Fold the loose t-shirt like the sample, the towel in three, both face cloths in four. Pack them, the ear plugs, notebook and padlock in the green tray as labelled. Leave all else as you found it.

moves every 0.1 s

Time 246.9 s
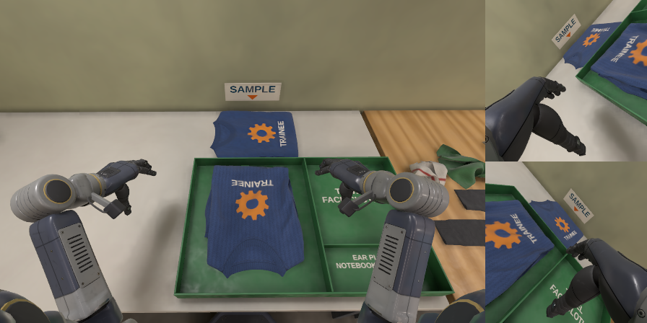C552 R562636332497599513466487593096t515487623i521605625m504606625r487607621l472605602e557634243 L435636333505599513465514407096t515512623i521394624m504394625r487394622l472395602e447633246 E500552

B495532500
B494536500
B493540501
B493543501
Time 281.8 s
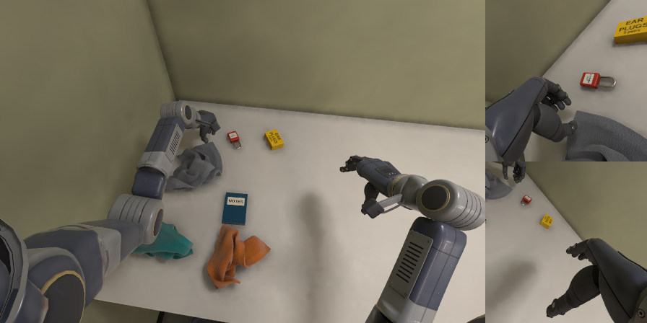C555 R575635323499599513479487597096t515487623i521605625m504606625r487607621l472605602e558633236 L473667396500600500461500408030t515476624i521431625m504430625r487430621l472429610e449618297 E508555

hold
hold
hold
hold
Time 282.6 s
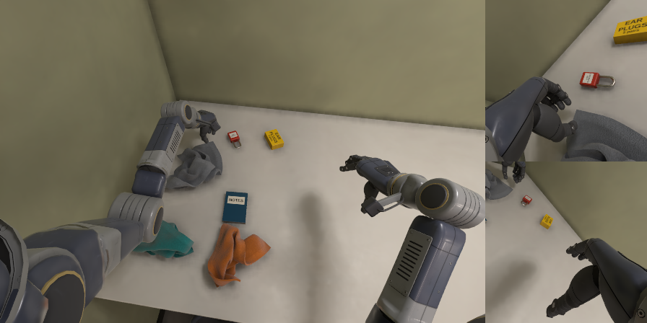C555 R575635324499599513479487597096t515487623i521605625m504606625r487607621l472605602e558633236 L473668397500600500461500408030t515476624i521431625m504430625r487430621l472429610e449617297 E508555

L501502499t500503500i500497500m500497500r500496500l500496500
L502503497t500504500i500496500m500496500r500495500l500495500
L503505495t500509500i500491500m500491500r500491500l500491500
L503506495t500504500i500497500m500497500r500497500l500497500
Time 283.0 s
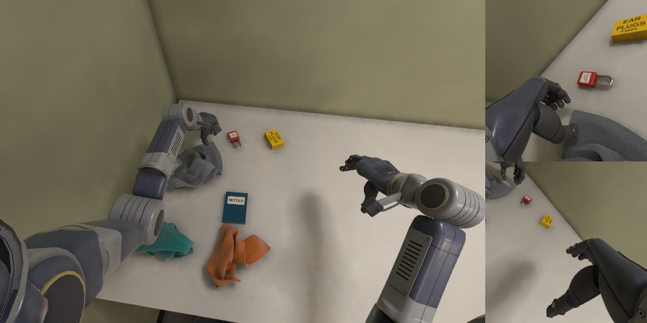C555 R575635324499599513479487597096t515487623i521605625m504606625r487607621l472605602e558633236 L474670396500600500461500408043t515482624i521424625m504424625r487423622l472421610e449618296 E508555

L502508496t500508500i500493500m500493500r500493500l500493500
L501509498t500505500
L500510499r500496500
L500509499
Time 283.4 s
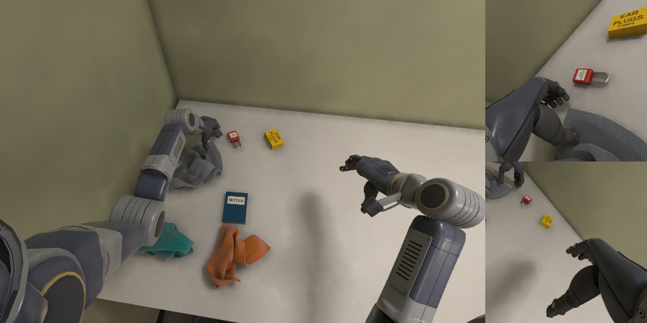C555 R575635324499599513479487597096t515487623i521605625m504606625r487607621l472605602e558633236 L474674395500600500461500408053t515487624i521419625m503419625r487418622l472416610e449618296 E508555

L500509499
L500509499
L499507499
L499504499
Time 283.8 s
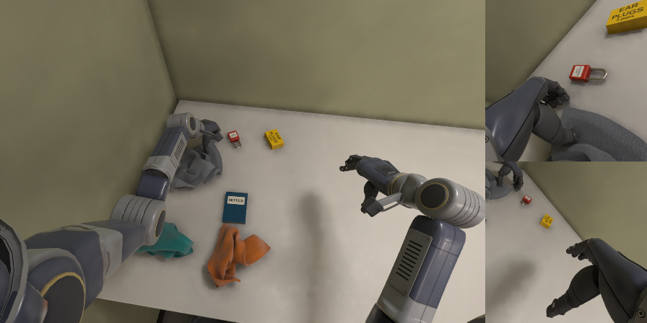C555 R575635324499599513479487597096t515487623i521605625m504606625r487607621l472605602e558633236 L474678395500600500461500408054t515487624i521419625m503419625r487418622l472416610e450618296 E508555

L500502499
hold
hold
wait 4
L500501499
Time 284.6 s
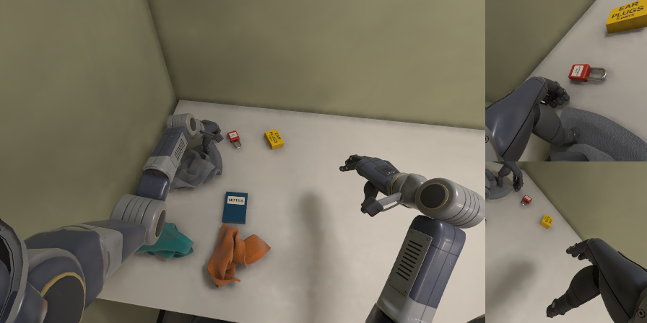C555 R575635324499599513479487597096t515487623i521605625m504606625r487607621l472605602e558633236 L474678395500600500461500408054t515487624i521419625m503419625r487418622l472416610e450618296 E508555

L500502499
L500501499
L500501499
L500502499
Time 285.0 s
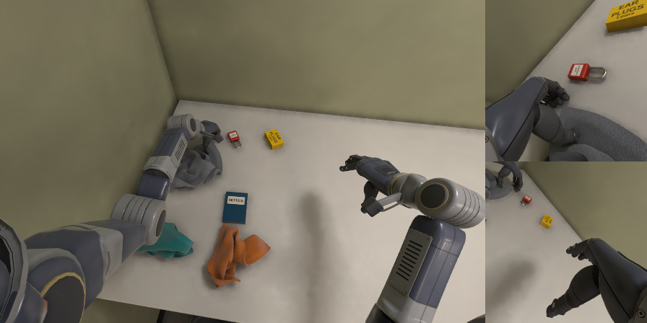C555 R575635324499599513479487597096t515487623i521605625m504606625r487607621l472605602e558633236 L474679395500600500461500408054t515488624i521419625m503419625r487418622l472416610e450618296 E508555

L499502499
L499502499
L499503499
L500503498
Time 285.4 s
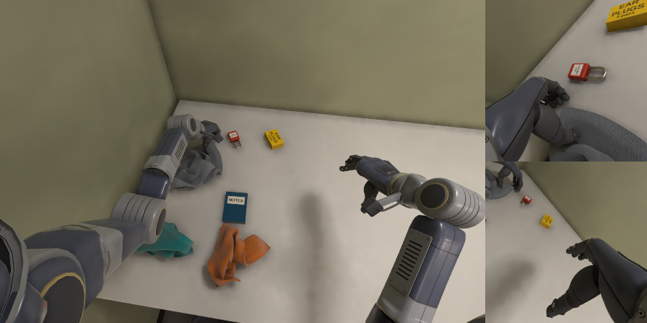C555 R575635324499599513479487597096t515487623i521605625m504606625r487607621l472605602e558633236 L474679396500600500461500408054t515488624i521419625m503419625r487418622l472416610e450617297 E508555

hold
hold
hold
Lt501500501
hold
hold
Lt501499500
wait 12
Lt501499499
hold
hold
Lt501499500
hold
Lt501499501
Lt501496501i500502500m501501500r500506500l500506500
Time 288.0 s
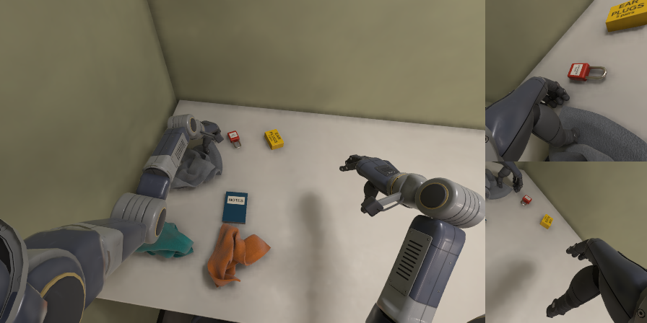C555 R575635324499599513479487597096t515487623i521605625m504606625r487607621l472605602e558633237 L474680396500600500461500408054t515488624i521419625m503419625r487418622l472416610e450617297 E508555

Lt501491500i500504500m501502499
Lt500498500i500501500m500501500
Lt501491500i500504500m500503500r500503500l500503499
L500503499t501483497i499508499m500505499
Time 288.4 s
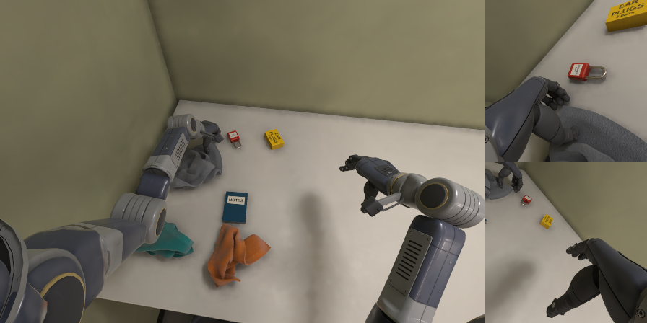C555 R575635324499599513479487597096t515487623i521605625m504606625r487607621l472605602e558633237 L474679396500600500461499408049t515485624i521422625m504420625r487424622l472423609e450617297 E508555

Lt502477496i499511499m500507499r500502500l500502500
Lt502480496i500510499m500507499r500504500l500503500
Lt501492499m500506500r500506500l500505500
Lt500500501i500502500m500503500r500504500
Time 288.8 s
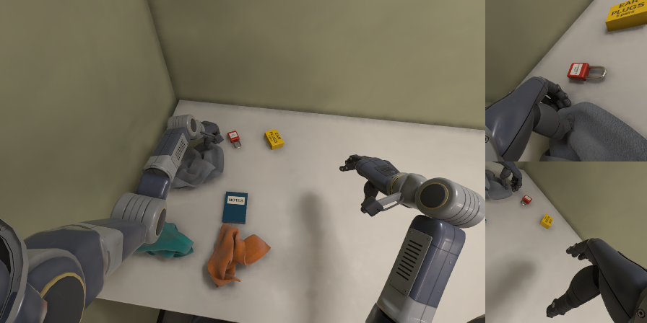C555 R575635324499599513479487597096t515487623i521605625m504606625r487607621l472605602e558633236 L474680396500600500461500408017t517463621i521433624m504429624r487429622l472427609e450617297 E508555

L499502498t499508502i500498500m500500501r500499500l500500501
Lt499514503i500494501m500497501r500496500l500496500
Lt499516503i500493501m500497501r500496500
Lt499516503
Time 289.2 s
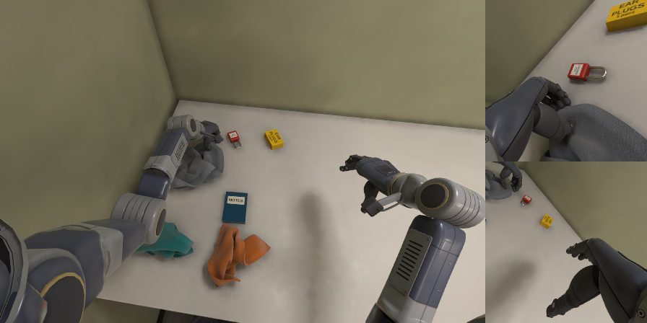C555 R575635324499599513479487597096t515487623i521605625m504606625r487607621l472605602e558633236 L474680396500600500461500408028t516471623i521428625m504428625r487427622l472425609e450618297 E508555

Lt499514502m500499500
L500504497t499512502
L499505497t500510501
L499505497t501499500i500501500m500501500r500505500l500505500
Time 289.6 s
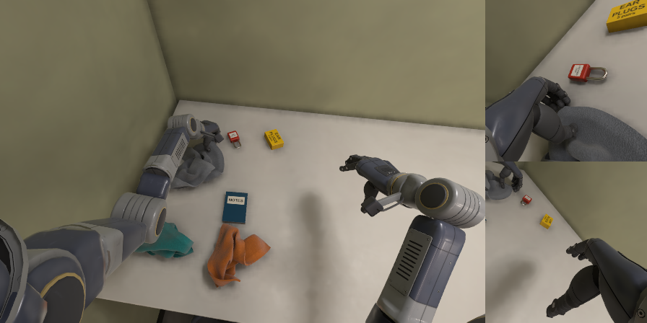C555 R575635324499599513479487597096t515487623i521605625m504606625r487607621l472605602e558633236 L474679396500600500461500408039t514480624i521426625m504427625r487426622l472424609e450617297 E508555

Lt501489498i500505499m500503499
Lt502481497i500509499m500505499
Lt502478495i500510498m500505499
Lt502482495i500508498m500505499r500502500l500502500
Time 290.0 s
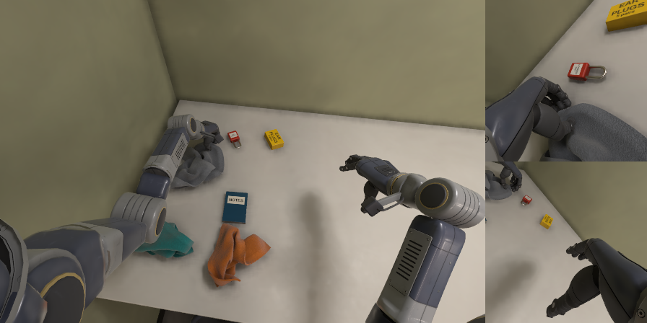C555 R575635324499599513479487597096t515487623i521605625m504606625r487607621l472605602e558633237 L474680396500600500461500408017t515465621i521434624m504431624r487431622l472429609e450617297 E508555

Lt501492498i500505499m500504499r500504500l500505500
Lt501499501i500503500m500503500r500505500
Lt500502502i500501501r500504500l501504500
Lt501499501i500503500m500502501r500504500l501503500
